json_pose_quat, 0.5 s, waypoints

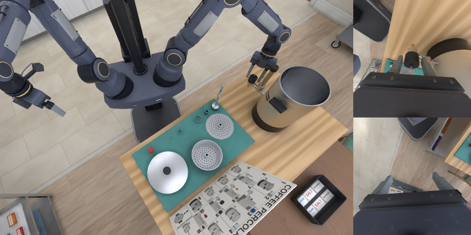R 250 -359 294, 0 0 -100, 64 77 0, 110. L 244 569 119, 27 -30 -91, 73 68 0, 50. Base. Camera 680 55 872, -40 8 -91, 27 96 -3
{"right": {"position": [0.250, -0.359, 0.294], "rotation": [0.001, 0.340, 0.940, 0.000], "gripper": 0.110}, "left": {"position": [0.244, 0.569, 0.119], "rotation": [0.189, 0.389, 0.898, -0.084], "gripper": 0.050}, "base": [0.000, 0.000, 0.000]}

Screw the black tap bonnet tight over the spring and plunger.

{"right": {"position": [0.250, -0.360, 0.293]}, "left": {"position": [0.243, 0.564, 0.119], "rotation": [0.206, -0.098, 0.973, 0.019]}, "base": [0.000, 0.000, -0.001]}
